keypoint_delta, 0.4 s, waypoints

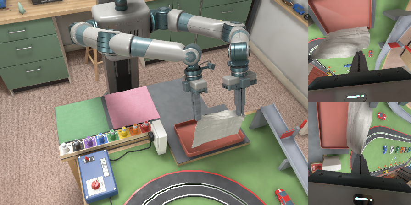R 188 863 693, 15 88 -44, 28 -47 -84, 2. L 373 875 728, 15 89 -44, 94 1 33, 3. Camera 1130, 1 75 66, 100 -1 0

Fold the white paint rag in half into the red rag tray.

R500500500501498496499502504 L500500499497500501506500504
